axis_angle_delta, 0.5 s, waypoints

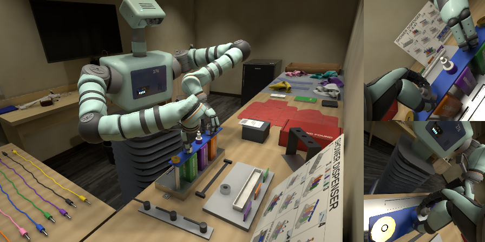R 446 -86 160, 0 0 -100, -77 64 0, 31, tips 12 17 105, 20 61 105, 6 60 106. L 404 67 162, 0 0 -100, -99 -12 0, 31, tips 13 -16 105, 21 -59 106, 5 -61 106. Base. Camera 943 -502 544, -72 57 -40, 64 76 -6

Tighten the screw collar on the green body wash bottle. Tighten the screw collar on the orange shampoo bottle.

right position: -0.1 0.0 0.0; rotation: 0.00 0.00 -1.00 52.7; gripper: 1.4; thumb: 0.3 2.5 -0.7; index: -0.1 -1.2 -0.3; middle: -0.1 -1.2 -0.4
left position: -0.1 0.0 -0.1; rotation: 0.00 0.00 -1.00 52.6; gripper: 1.3; thumb: 0.1 -2.6 -0.8; index: -0.2 1.2 -0.4; middle: 0.0 1.3 -0.5
base: 0.0 0.0 0.0
